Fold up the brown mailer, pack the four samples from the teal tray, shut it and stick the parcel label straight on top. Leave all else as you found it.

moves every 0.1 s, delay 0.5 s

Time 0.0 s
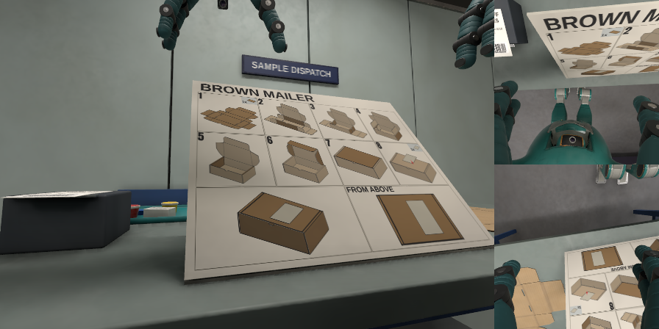C496 R580467304501600500401501489126t500425646i512574647m488574647e621428244 L493452315500600501599500511126t500575645i512426647m488426647e432430289 E493496

hold
R500497500e498494497 L500497500
R500490499e494482491 L500489499e501490498
R500481498501500500500e491470487 L500480498501500500500e501482496
R500474498e488463486 L500474497e502476494
R500471499501500500500e486462487 L500471498501500500500e504474493
R500475500e489466489 L500476500e504478494
R500478500e490467491 L501478500e503479494
R500481500e490467492 L500481500e502480495
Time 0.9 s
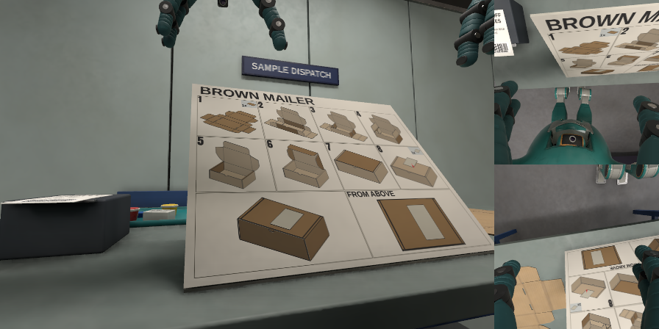C496 R580466302501600501401501489126t500425646i512574647m488574647e619426240 L493451314500600502599500511126t500575645i512426647m488426647e433431288 E493496

R499483501e488465492 L500483501e502481495
R499490502e488466495 L499491502499500500500e500485496
R500499503499500500500e490478498 L499500504498500500500
L500504504
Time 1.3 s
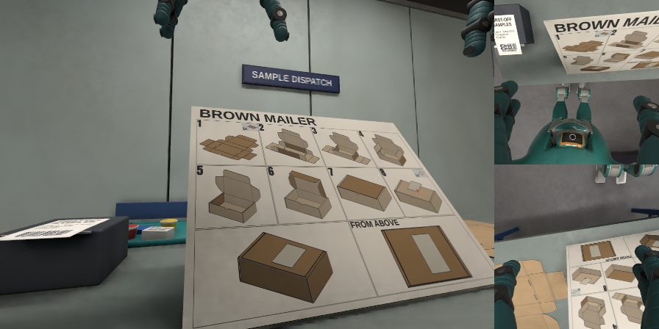C496 R581466301501600501401501489126t500425646i512574647m488574647e614421234 L493451312500600503599500511126t500575645i512426647m488426647e435431283 E493496

R500502501 L500504502
hold
hold
E500521
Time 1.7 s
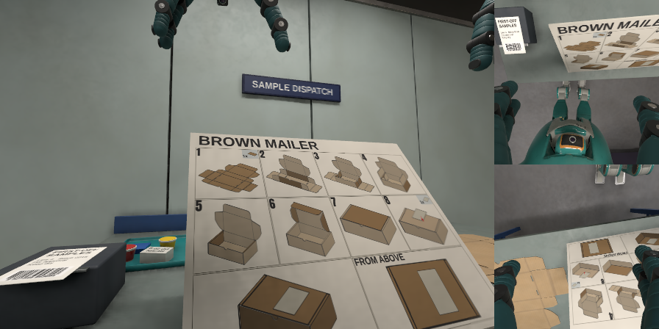C496 R581472300501600501401501489126t500425646i512574647m488574647e609417231 L493456312500600501599500511126t500575645i512426647m488426647e435434280 E493496

hold
R500500501
hold
hold
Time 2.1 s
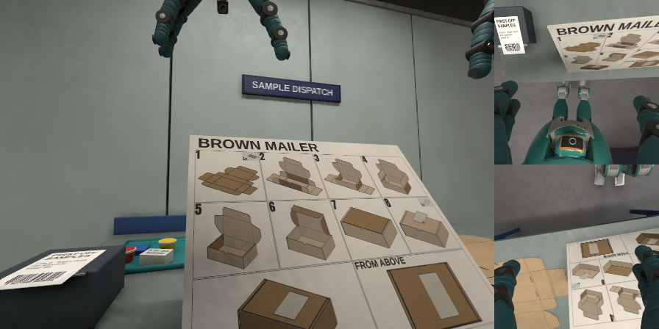C496 R580472300501600500401501489126t500425646i512574647m488574647e608417231 L493457312500600501599500511126t500575645i512426647m488426647e435434281 E493496

hold
hold
hold
B500498501
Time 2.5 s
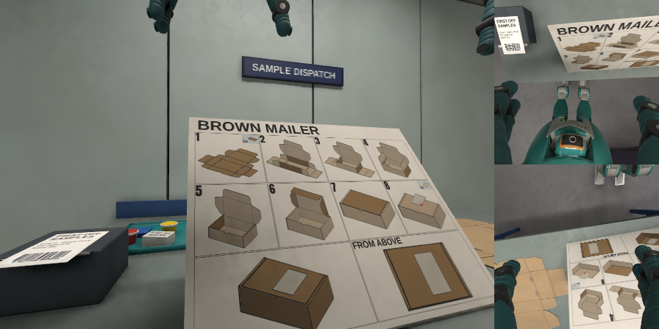C500 R580470300501600500401501489126t500425646i512574647m488574647e608415231 L493455311500600501599500511126t500575645i512426647m488426647e435432280 E493500

B500496501
B499495501
B499494501
B499492502
B499490503
B499489503
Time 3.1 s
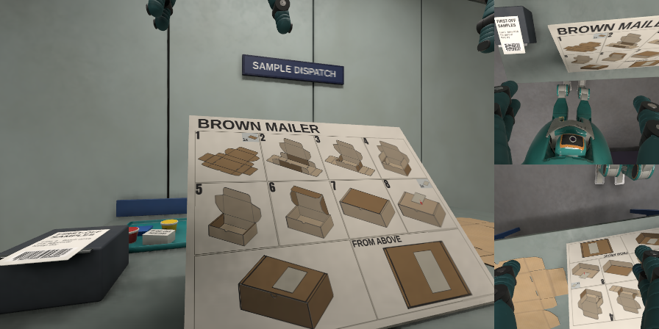C501 R580470300501600500401501489126t500425646i512574647m488574647e609415231 L493455311500600501599500511126t500575645i512426647m488426647e435432280 E493500

B499488503
B499487504
B499485504
B499484504
